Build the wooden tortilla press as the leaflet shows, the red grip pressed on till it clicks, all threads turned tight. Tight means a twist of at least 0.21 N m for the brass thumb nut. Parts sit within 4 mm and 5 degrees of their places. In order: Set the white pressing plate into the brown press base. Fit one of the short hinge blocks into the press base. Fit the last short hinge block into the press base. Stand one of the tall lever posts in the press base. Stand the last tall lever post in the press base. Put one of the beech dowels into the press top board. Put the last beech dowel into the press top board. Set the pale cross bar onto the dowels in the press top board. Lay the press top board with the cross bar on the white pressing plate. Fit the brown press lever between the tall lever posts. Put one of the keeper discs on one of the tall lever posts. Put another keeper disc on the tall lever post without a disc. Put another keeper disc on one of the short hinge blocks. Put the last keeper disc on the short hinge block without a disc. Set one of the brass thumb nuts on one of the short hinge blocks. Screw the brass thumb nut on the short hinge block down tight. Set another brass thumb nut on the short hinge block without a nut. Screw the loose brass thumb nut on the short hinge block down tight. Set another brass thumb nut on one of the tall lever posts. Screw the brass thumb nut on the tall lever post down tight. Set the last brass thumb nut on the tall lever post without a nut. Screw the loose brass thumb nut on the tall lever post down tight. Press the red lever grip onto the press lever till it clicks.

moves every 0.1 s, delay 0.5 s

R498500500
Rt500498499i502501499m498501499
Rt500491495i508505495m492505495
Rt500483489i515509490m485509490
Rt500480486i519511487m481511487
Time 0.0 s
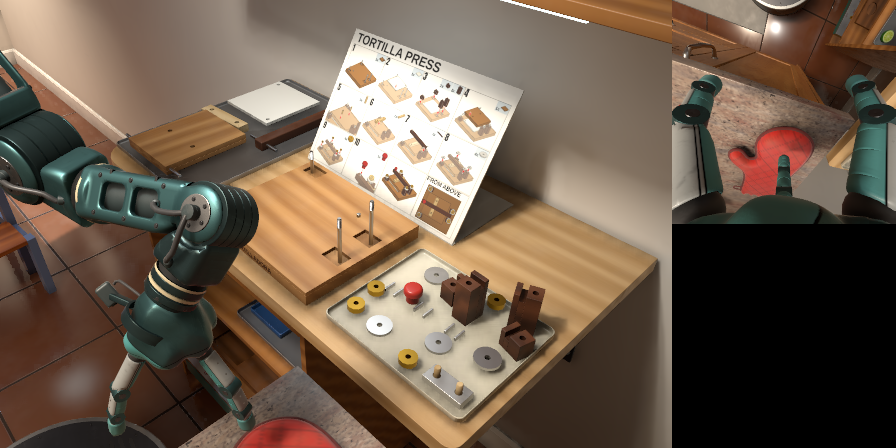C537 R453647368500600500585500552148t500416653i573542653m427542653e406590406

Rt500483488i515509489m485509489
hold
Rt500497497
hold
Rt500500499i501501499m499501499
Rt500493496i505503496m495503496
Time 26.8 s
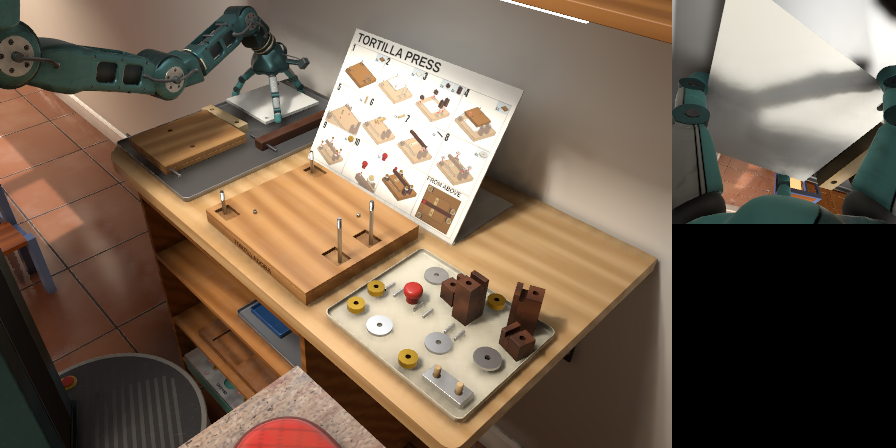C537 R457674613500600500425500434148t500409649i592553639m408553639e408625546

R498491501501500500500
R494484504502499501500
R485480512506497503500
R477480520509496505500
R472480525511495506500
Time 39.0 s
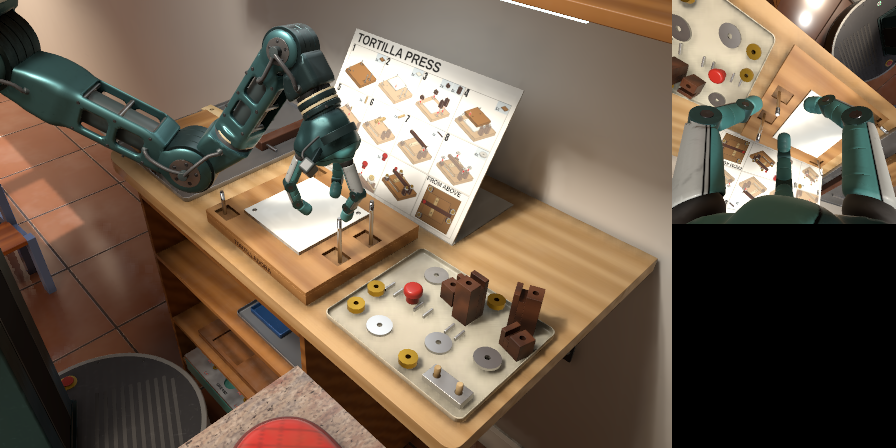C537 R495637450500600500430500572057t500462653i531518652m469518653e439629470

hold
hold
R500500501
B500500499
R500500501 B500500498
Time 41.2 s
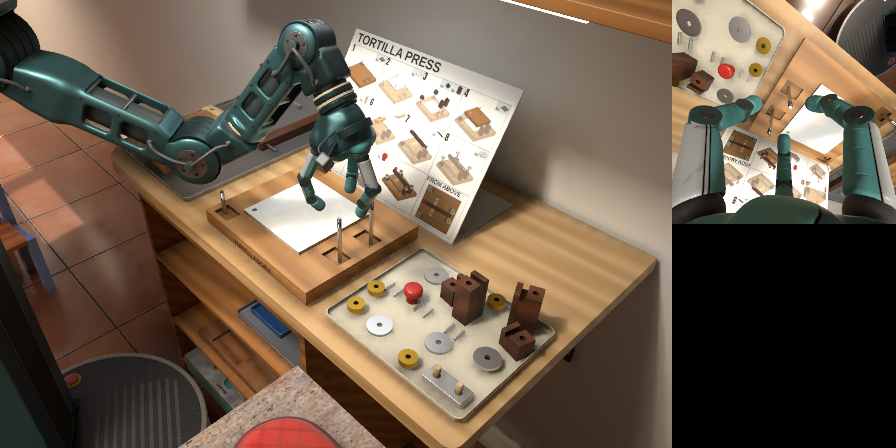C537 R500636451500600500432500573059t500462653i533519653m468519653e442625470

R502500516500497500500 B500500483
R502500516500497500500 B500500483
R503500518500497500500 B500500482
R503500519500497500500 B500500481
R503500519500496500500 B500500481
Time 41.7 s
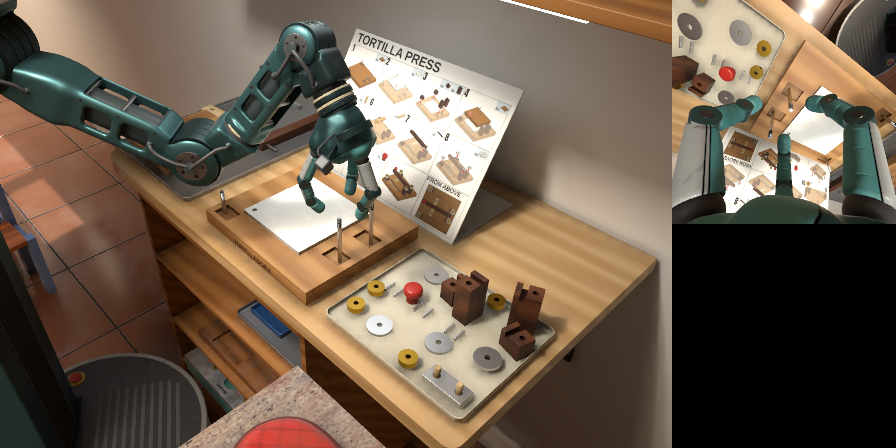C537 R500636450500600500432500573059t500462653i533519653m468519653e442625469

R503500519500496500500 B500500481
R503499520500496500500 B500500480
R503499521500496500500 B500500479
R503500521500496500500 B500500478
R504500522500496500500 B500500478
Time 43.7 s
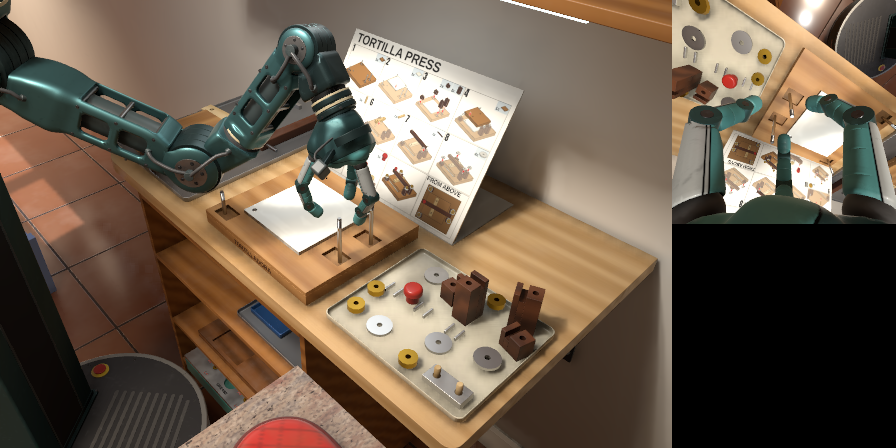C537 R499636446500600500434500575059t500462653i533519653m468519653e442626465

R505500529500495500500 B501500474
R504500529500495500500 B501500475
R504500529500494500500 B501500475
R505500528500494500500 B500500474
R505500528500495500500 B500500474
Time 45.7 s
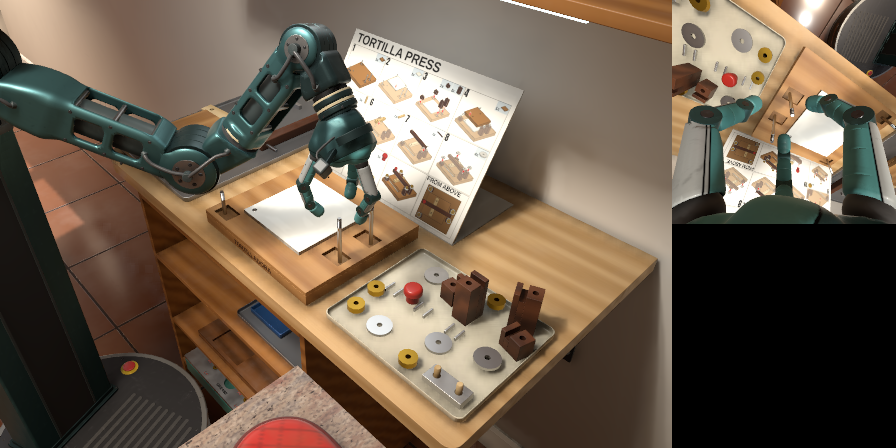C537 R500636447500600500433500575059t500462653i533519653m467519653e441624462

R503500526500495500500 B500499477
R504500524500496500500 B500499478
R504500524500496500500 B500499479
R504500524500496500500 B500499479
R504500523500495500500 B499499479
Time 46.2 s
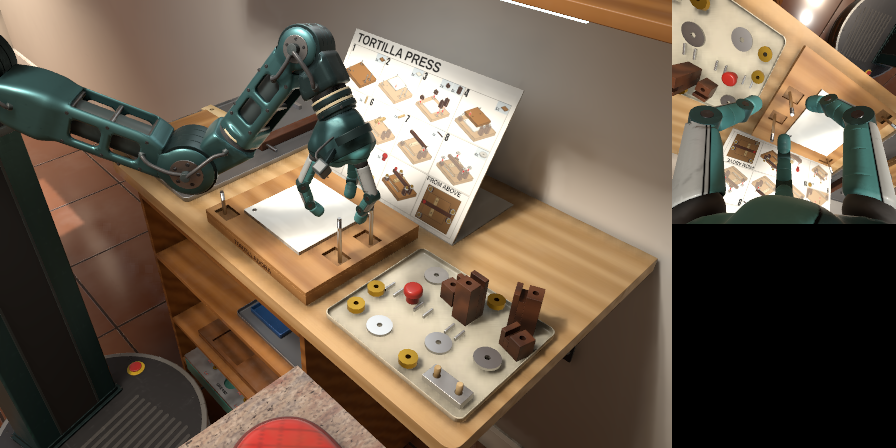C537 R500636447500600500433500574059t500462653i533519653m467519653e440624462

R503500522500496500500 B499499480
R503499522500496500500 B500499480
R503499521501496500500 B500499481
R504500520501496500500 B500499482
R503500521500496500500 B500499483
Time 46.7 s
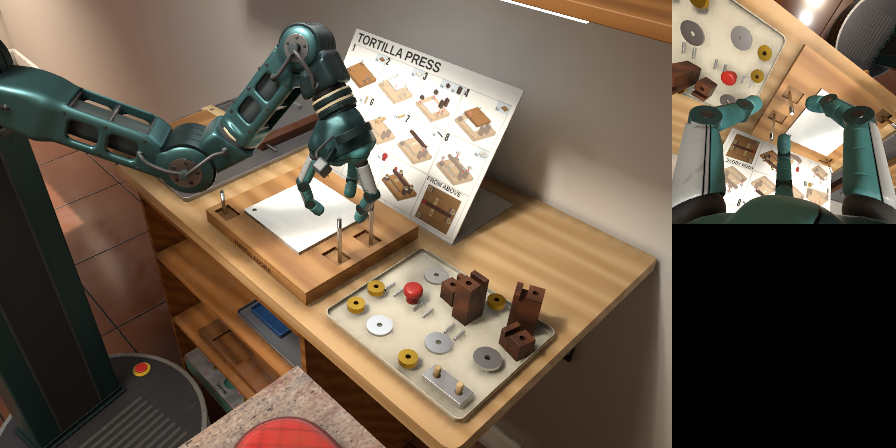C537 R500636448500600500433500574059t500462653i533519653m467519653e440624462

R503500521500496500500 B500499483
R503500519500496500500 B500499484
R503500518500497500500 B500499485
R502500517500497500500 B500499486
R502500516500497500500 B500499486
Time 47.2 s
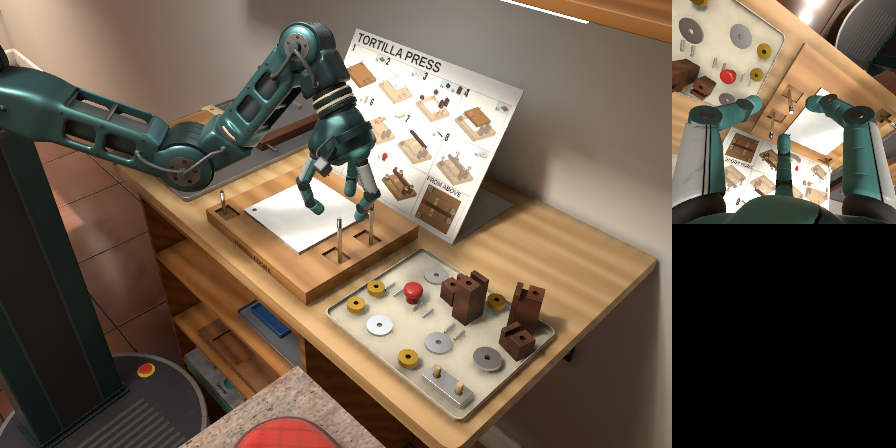C537 R500636448500600501433499574059t500462653i533519653m467519653e439623462

R502500515500497500500 B500499486
R502500515500497500500 B500499487
R502500515500497500500 B499499489
R502500514 B499499490
R502500513500498500500 B500499490
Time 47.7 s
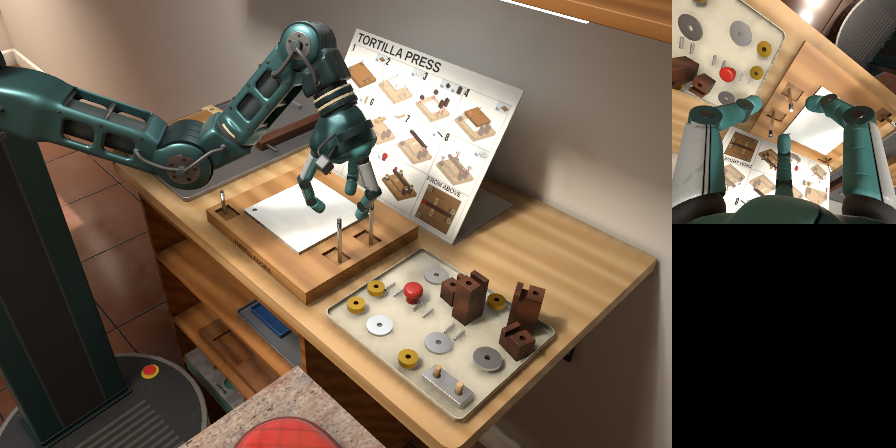C537 R500636449500600500432500573059t500462653i533519653m467519653e439622462

R502500511500498500500 B500499490
R502500509501498500500 B500499492
R501500510501498500500 B500499492
R501499510500498500500 B500499493
R501500509500498500500 B500499494
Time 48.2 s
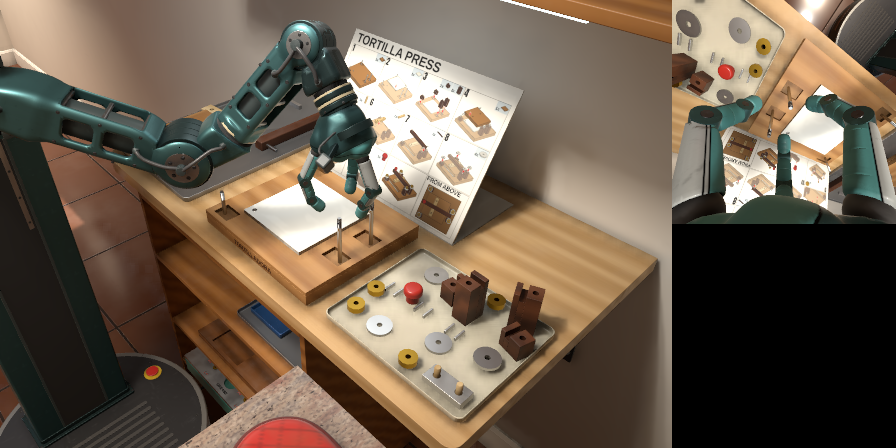C537 R500636451500600500432500573059t500462653i533519653m467519653e438622463

R501500508 B500499495
R501500506500499499500 B500499496
R501499505 B500499497
R500500505500499500500
R500500504 B500499498
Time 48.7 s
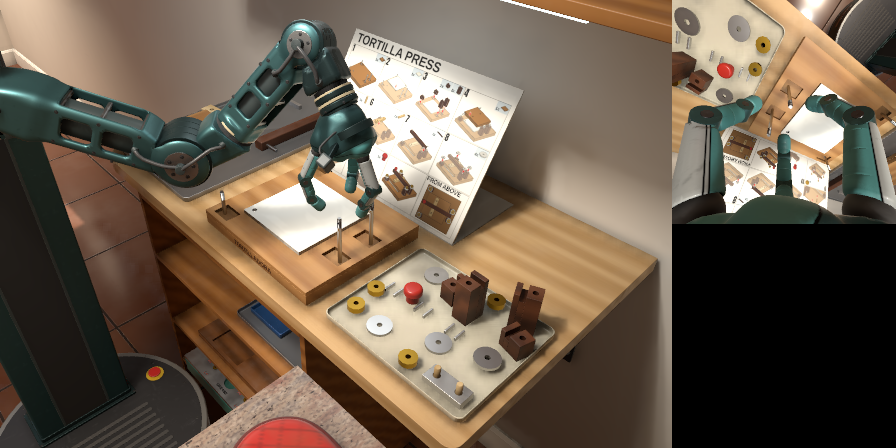C537 R500636451499600500431499573059t500462653i533519653m467519653e438621463

R501500503500499500500
R501500502
R500500502
hold
R500499501
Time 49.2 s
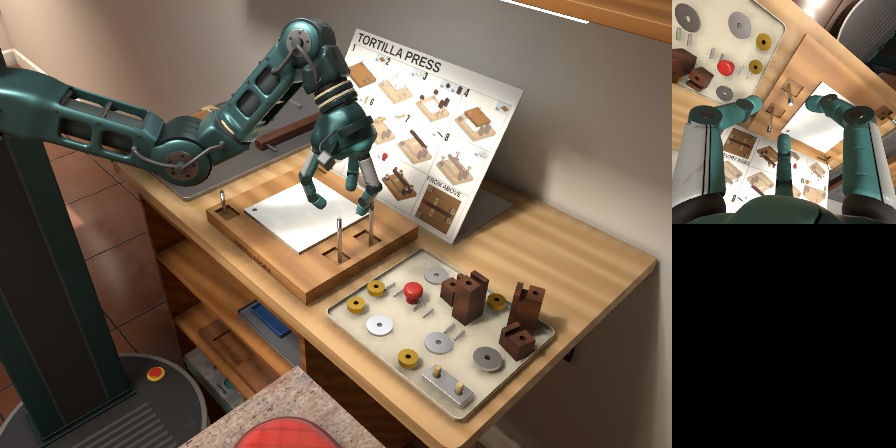C537 R501636452500600500431500572059t500462653i533519653m467519653e438621463

R500500501
hold
hold
hold
B502500499
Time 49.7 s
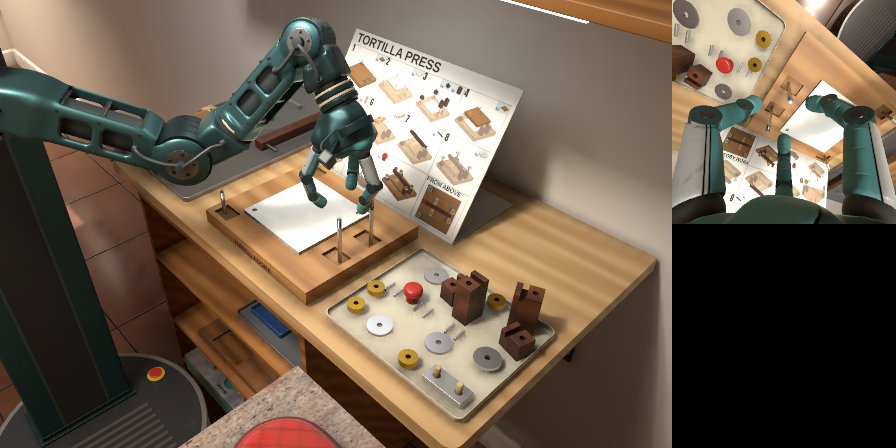C537 R501636453500600500430500572059t500462653i533519653m467519653e438621464

B510500497
B521500494
B533500494
B544500495
B553500491
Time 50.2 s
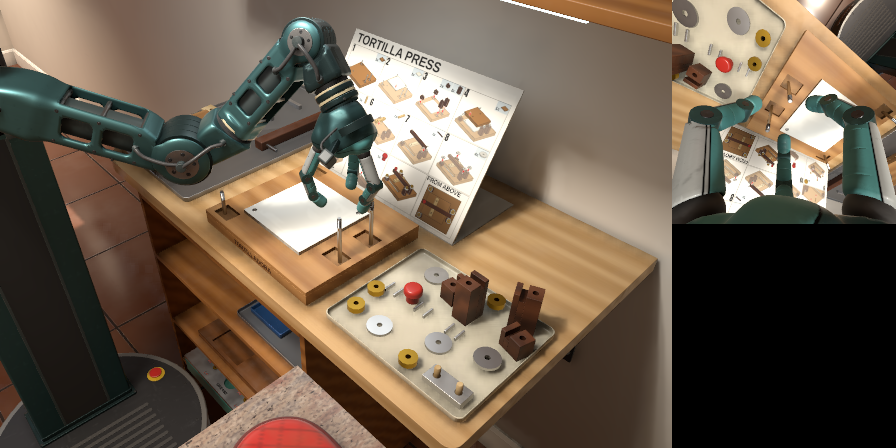C537 R501636454500600500431500572059t500462653i533519653m467519653e438621464

B560500488
B566500486
B569501484
B570501483
B569501482
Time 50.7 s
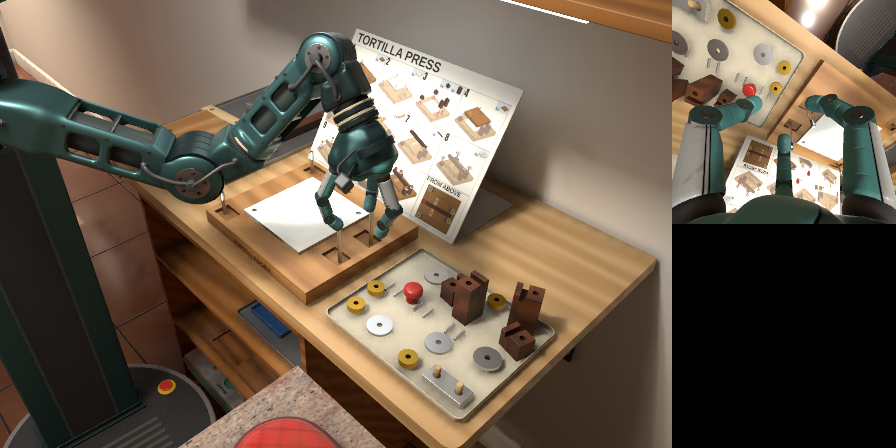C537 R509636435500600500434500575059t500462653i533519653m467519653e445621450

B564500479
B557500479
B549500482
B540501486
B529501489
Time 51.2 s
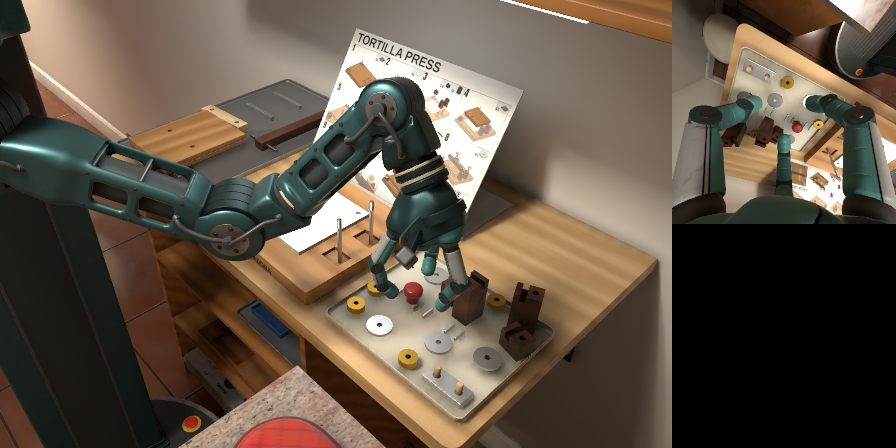C537 R527636397500600500439500579059t500462653i533519653m467519653e464621418

B517501493
B506501497
R503493505 B500501503
R507502507 B499501511
B500501519
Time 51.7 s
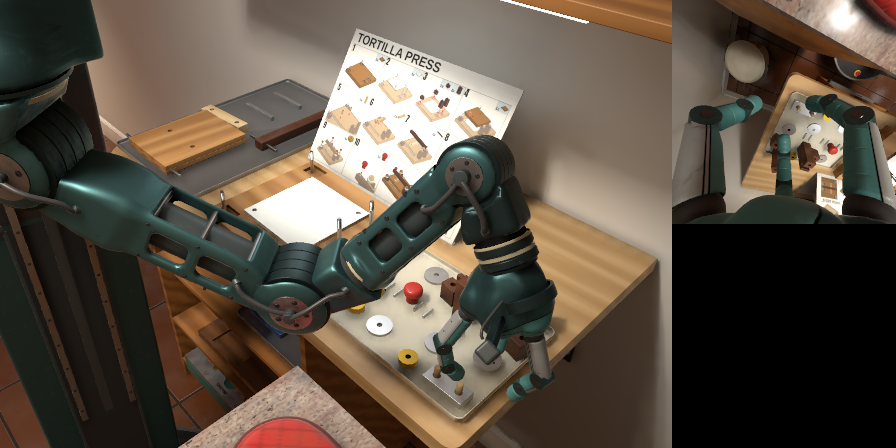C537 R541639366497600500443498582059t500462653i533519653m467519653e475624385

B501501526
R497501495 B502501532
B502501538
B502501544
R498500501 B503501551
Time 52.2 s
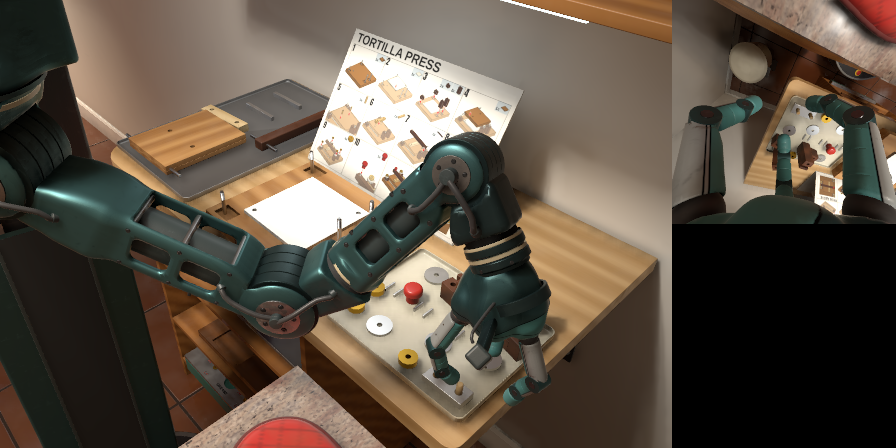C537 R540636366500600500442500582059t500462653i533519653m467519653e478624382

B503501556
B503501560
R503501503 B503501565
B504501571
R506507515 B505501578
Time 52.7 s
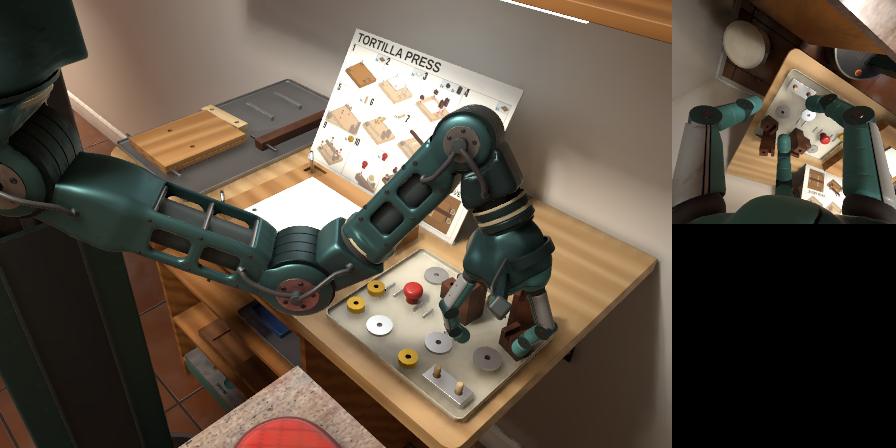C537 R545636385500600500432500573059t500462653i533519653m467519653e481624392

B504501579
B503501580
B503502582
B504502586
B504502586
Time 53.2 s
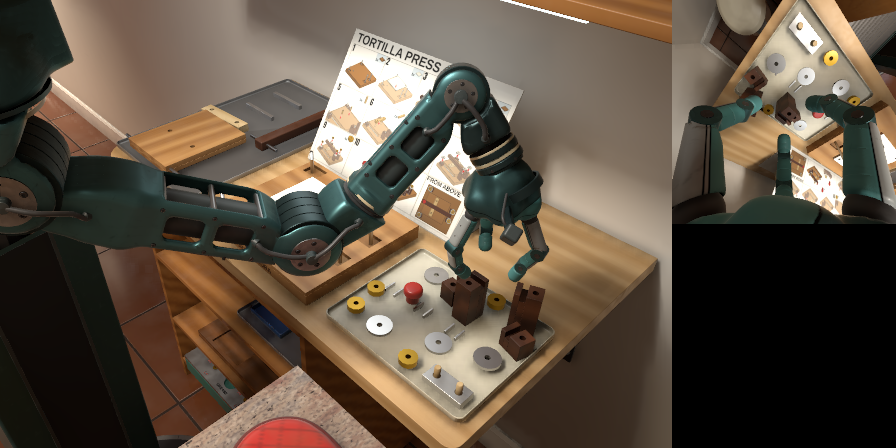C537 R551636416499600502417499556059t500462653i533519653m467519653e485622414

B504502587
R500497480502500500500 B505502588
B505502588
B504502587
R499499500 B503502586
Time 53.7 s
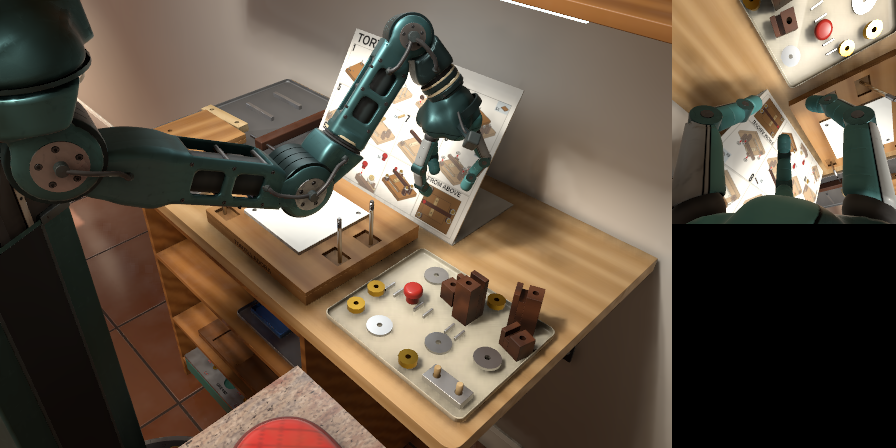C537 R540637469500600499404501528059t500462653i533519653m467519653e481623439

B503502586
B503502584
B503502581
B503502577
B502502574
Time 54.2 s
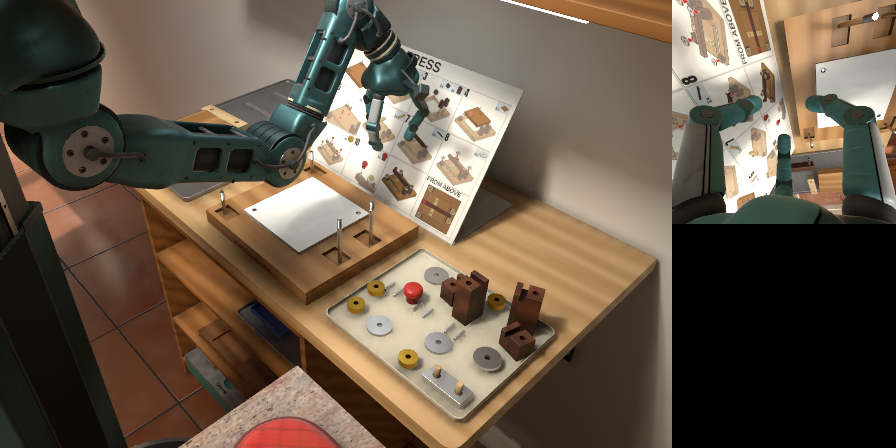C537 R518635504500600501400500497059t500462653i533519653m467519653e471624461

R502500495 B502502570
B502502566
B502502561
B502502555
R501500496 B502502549
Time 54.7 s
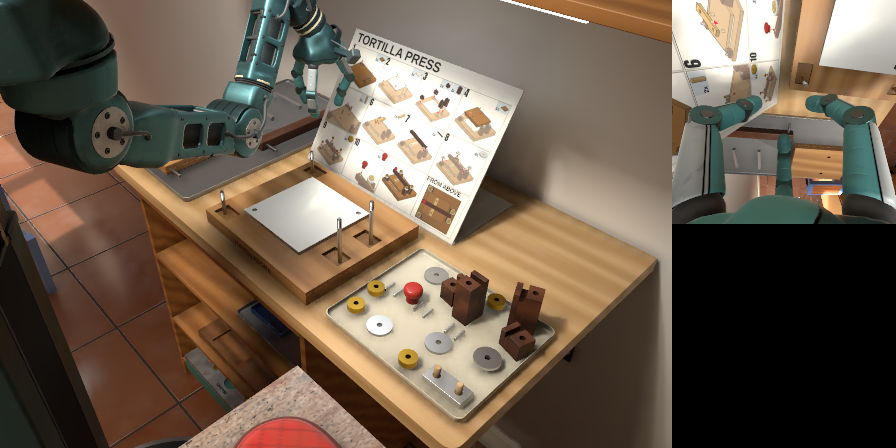C537 R486636538500600500405500467059t500462653i533519653m467519653e453624481

R500500498 B501502543
B500502537
B499502534
B499502529
B500502520
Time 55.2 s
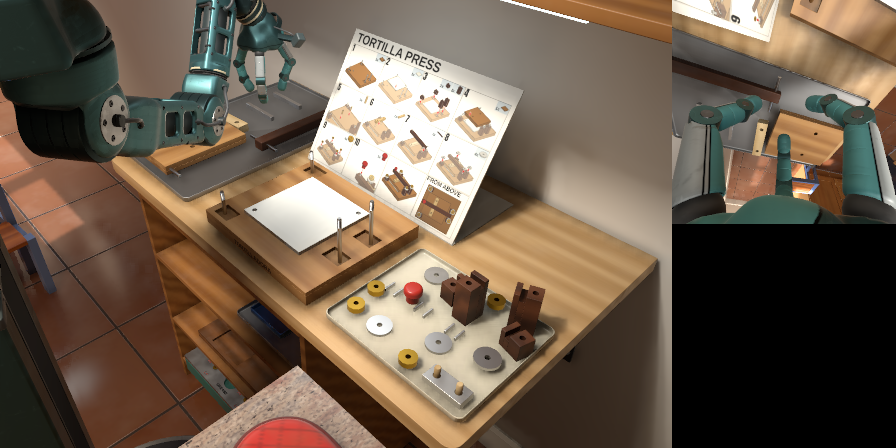C537 R455636555500600500416500446059t500462653i533519653m467519653e435624493

B500502512
R489502503
hold
R503499496
hold
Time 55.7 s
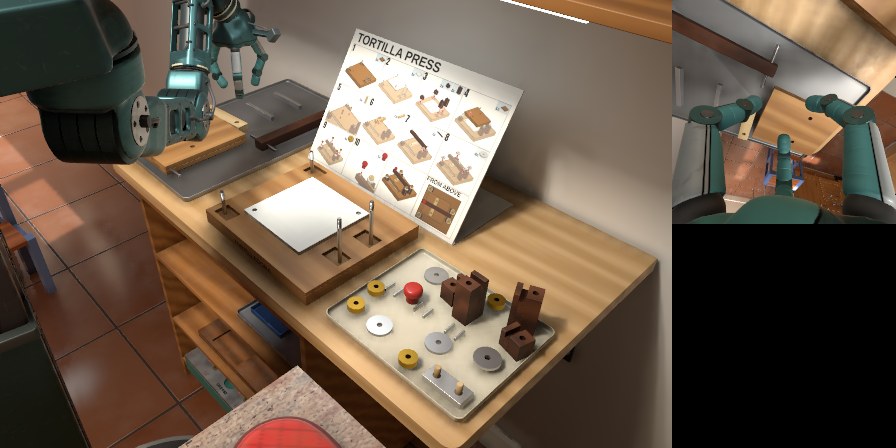C537 R444636558498600501422499438059t500462653i533519653m467519653e425623496

hold
hold
hold
hold
hold
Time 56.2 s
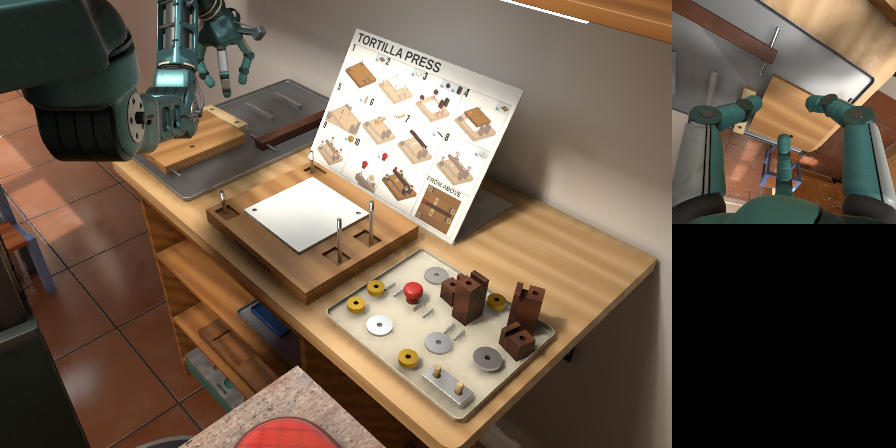C537 R439636560500600500423500437059t500462653i533519653m467519653e421623497

R503500497
R501500497 B500500500
hold
hold
hold
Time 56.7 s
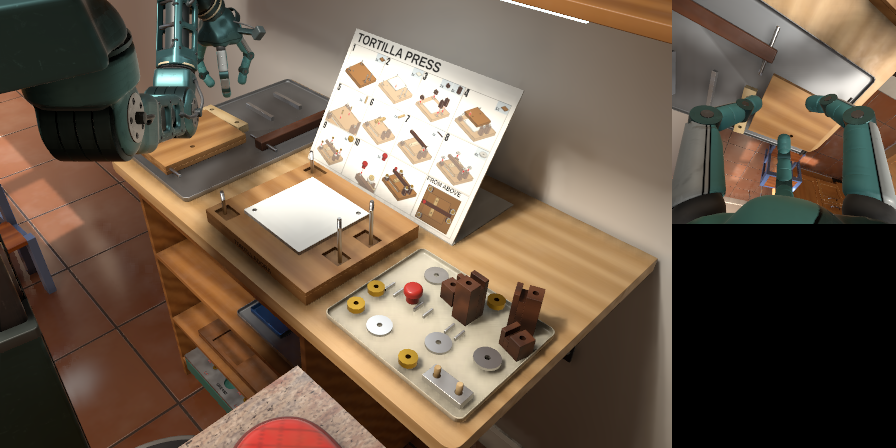C537 R438636560500600500423500437059t500462653i533519653m467519653e421622497

hold
hold
R513501493500504499500
R526503489500509498500
R540505485499514497500
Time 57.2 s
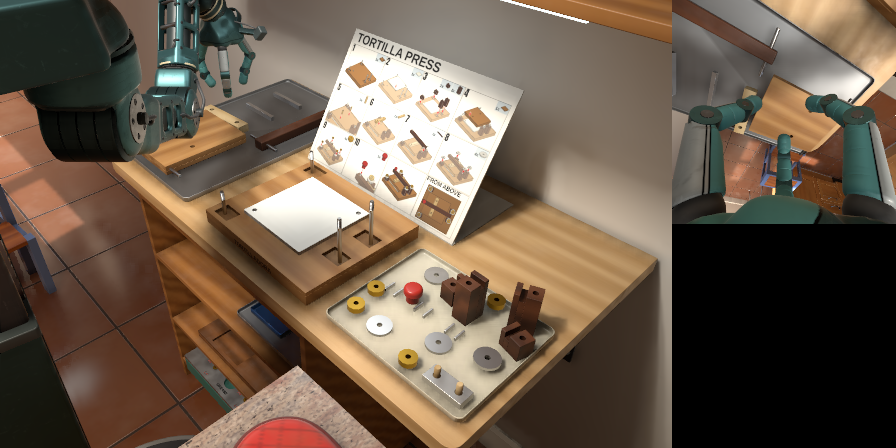C537 R439636560500600500422500437059t500462653i533519653m467519653e421623497

R548505482498517496500
R552505480498518496500
R552506479499518496500
R551505476499518495500
R549505474498518495500
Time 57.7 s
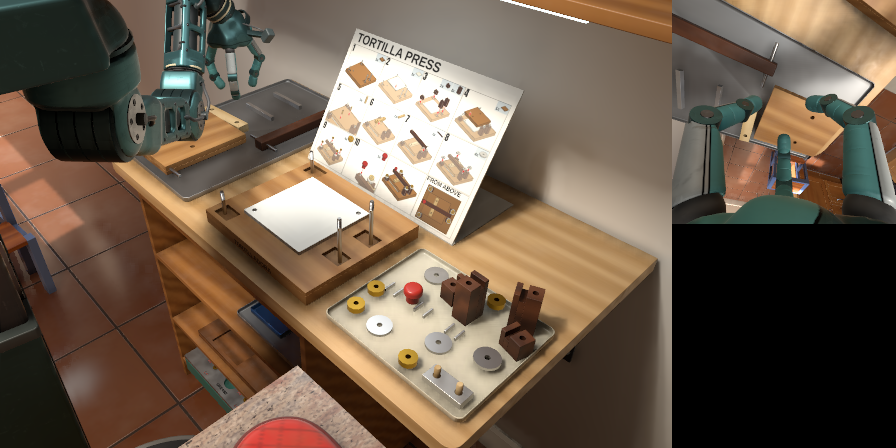C537 R446637558501600500418501443059t500462653i533519653m467519653e423623497

R548504471498518495500
R547504469498518495500
R546504467498518495500
R545504465497519495500
R543503463497519495500
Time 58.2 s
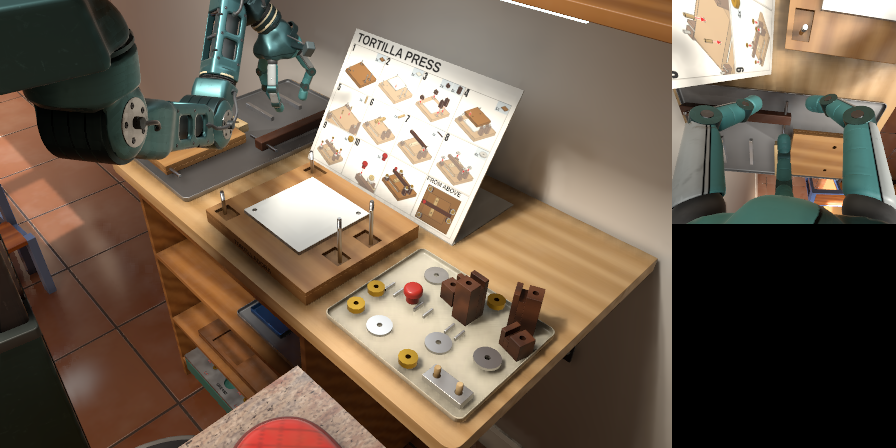C537 R473640547507600496404506473059t500462653i533519653m467519653e436626494

R541502461497518494500
R539502459497518494500
R537502459498518495500
R538501458498518495500
R538499457499517495500
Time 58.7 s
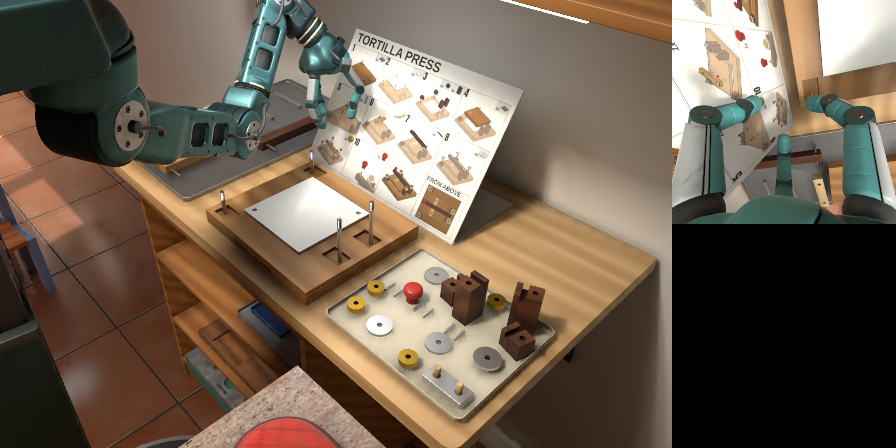C537 R498642531512599488401513506059t500462653i533519653m467519653e448627489

R538497457500517496500
R538496457500517496500
R537495456500516496500
R535495455500516496500
R532495453500516496500
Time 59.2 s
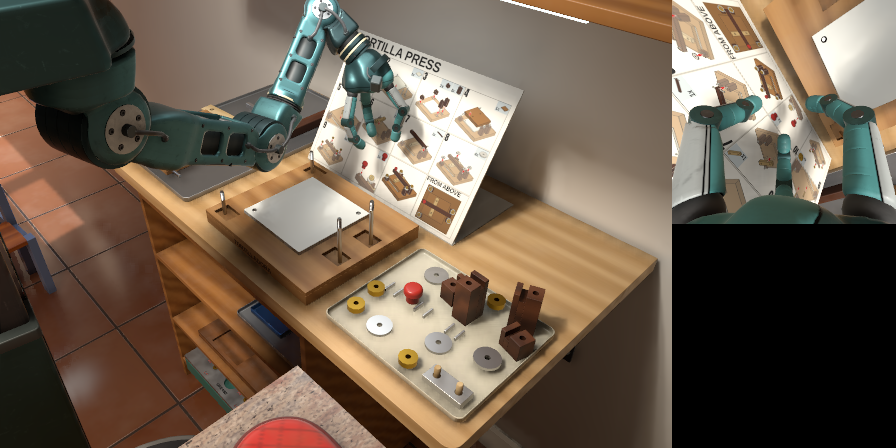C537 R521643509516597480411523539059t500462653i533519653m467519653e462629481

R530495451500516495500
R527495450500515496500
R526495450500515496500
R524495448500515496500
R521495447500515495500
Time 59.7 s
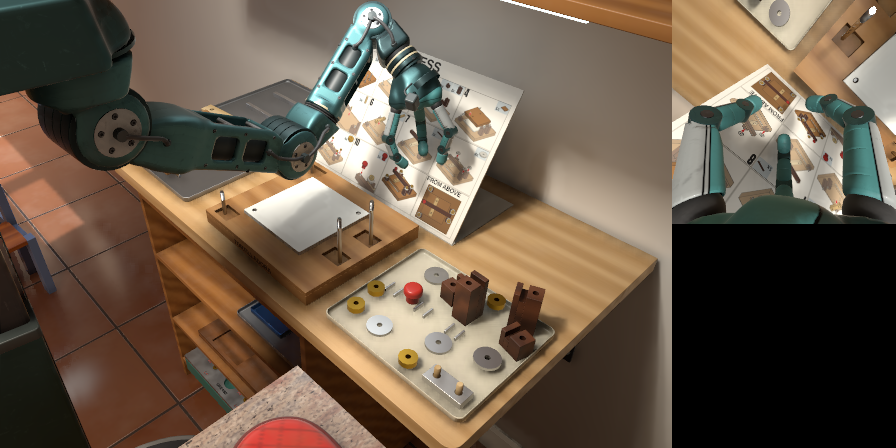C537 R538641489515596476426527561059t500462653i533519653m467519653e472627474

R518495446499515495500
R516494446499515496500
R515494444499515496500
R512494444499515496500
R509495444498515496500
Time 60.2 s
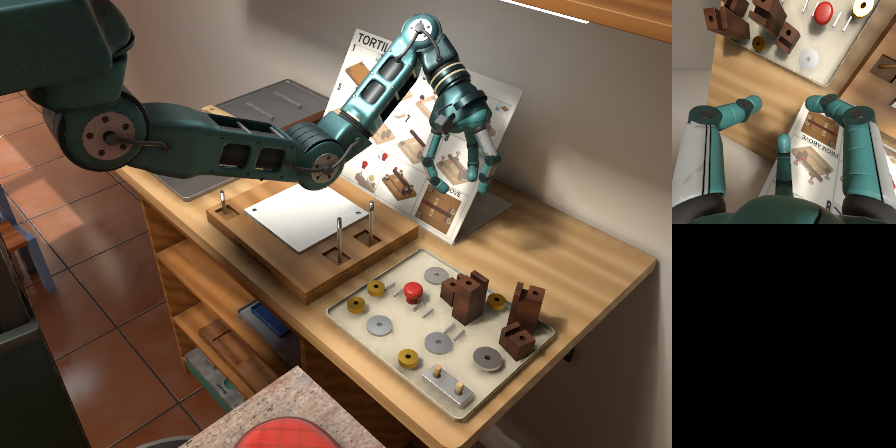C537 R553638463514595472447531579059t500462653i533519653m467519653e484624462

R507495444498515496500
R504494443498514496500
R502494443498514496500
R500494443498514496500
R498494443498514496500
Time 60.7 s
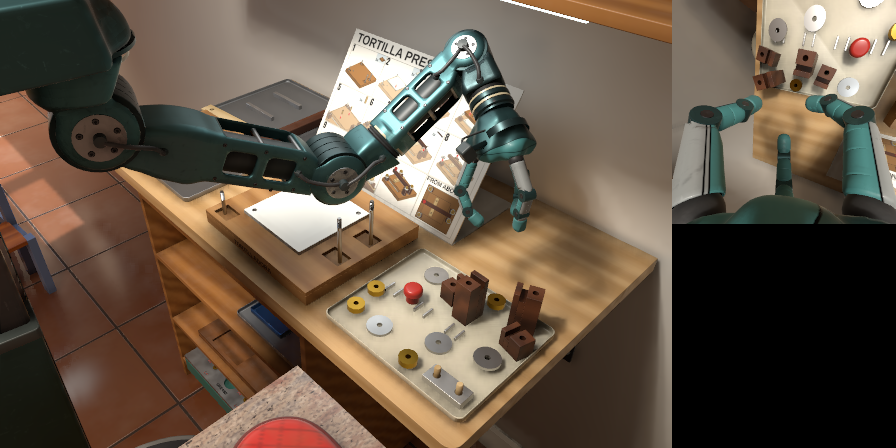C537 R561636435513594467473535590059t500462653i533519653m467519653e492622449

R494495443498514496500
R492495443498514496500
R491495443498514497500
R491498449499513497500
R498515473504506499500
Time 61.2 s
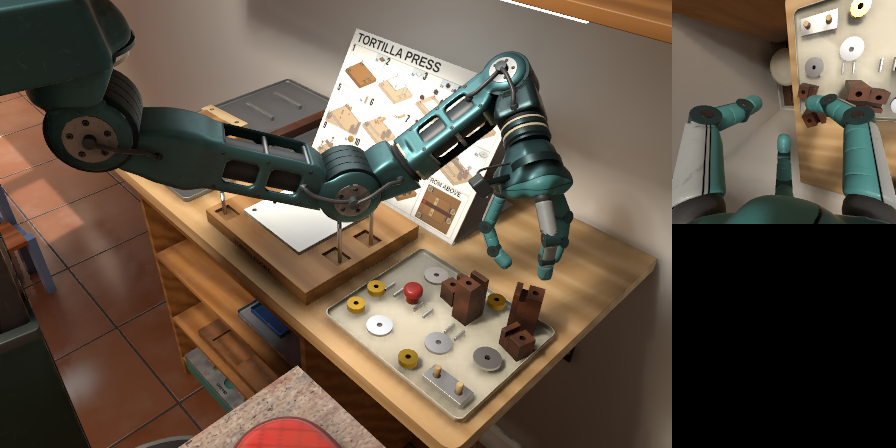C537 R564632406510592461499539592059t500462653i533519653m467519653e497619434

R505532501510499501500
R508540523514494503500
R507541533515493503500
R504540538516492503500
R501538538516493503500
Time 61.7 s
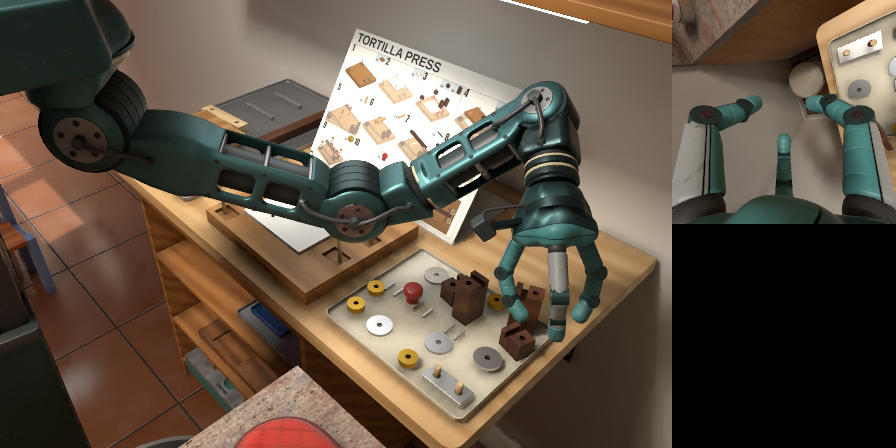C537 R561631379505590457523540589059t500462653i533519653m467519653e500616419

R498533535514494503500
R495528531512495503500
R494520523510497502500
R495513515507498501500
R495507507504499501500
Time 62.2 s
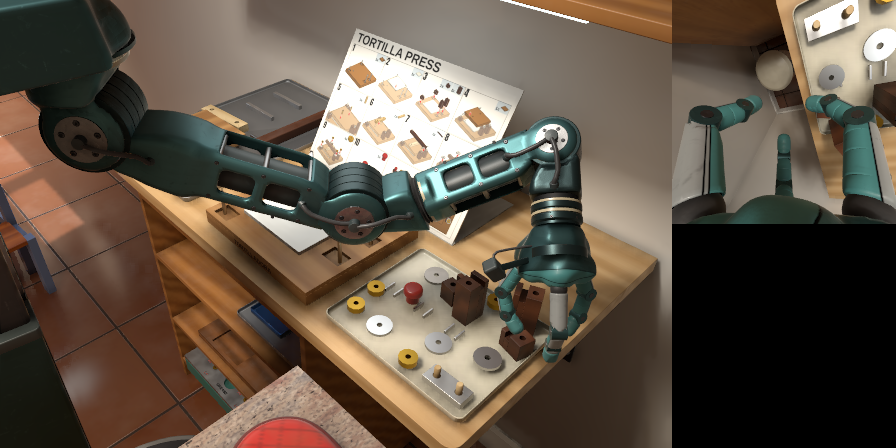C537 R566651393503598482512518598059t500462653i533519653m467519653e500617418

R495503503
R495501500
hold
hold
hold
